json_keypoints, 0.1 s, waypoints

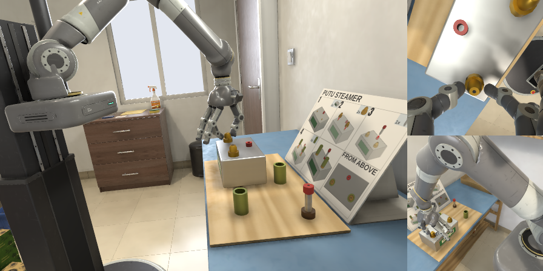R 550 192 941, 0 0 -100, -82 -58 0, 31, tips 0 -29 176, 30 103 172, 0 25 178, -30 103 172. Base. Camera 612 -682 1179, -16 95 -26, 98 14 -11
{"arm": {"points": [550.4, 192.1, 1061.5, 571.1, 206.7, 941.5, 529.7, 177.5, 941.5], "thumb": [0.0, -28.7, 176.1], "index": [30.3, 103.4, 172.3], "middle": [0.0, 25.2, 177.8], "ring": [-30.3, 103.0, 172.4]}, "base": [0.0, 0.0, 0.000]}

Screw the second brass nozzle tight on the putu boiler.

{"arm": {"points": [550.9, 190.4, 1061.4, 566.9, 209.4, 941.4, 534.6, 171.4, 941.4], "thumb": [0.0, -28.3, 176.0], "index": [30.3, 113.9, 165.3], "middle": [0.0, 24.9, 177.8], "ring": [-30.3, 113.6, 165.5]}, "base": [0.1, 0.0, 0.000]}
